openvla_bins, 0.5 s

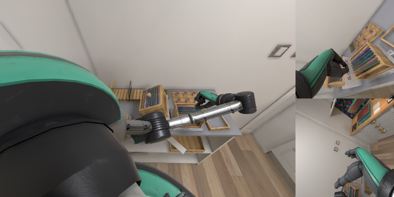R 566 119 43, -24 -72 65, 92 5 39, 96, tips 15 -12 123, 21 106 124, 4 106 125, -13 107 122, -28 104 102. L 267 42 587, -42 56 72, 7 80 -59, 0, tips 15 -39 125, 16 -52 126, 7 -44 67, -10 -42 59, -21 -39 54. Base. Head 45 46. Camera 670, 0 -69 -72

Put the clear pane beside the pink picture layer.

128 128 128 128 128 128 255 128 128 128 128 128 128 128 128 128 128 128 128 128 128 128 128 131 131 128 128 128 0 128 128 128 128 128 128 128 128 128 128 128 128 128 128 128 128 128 128 128 128
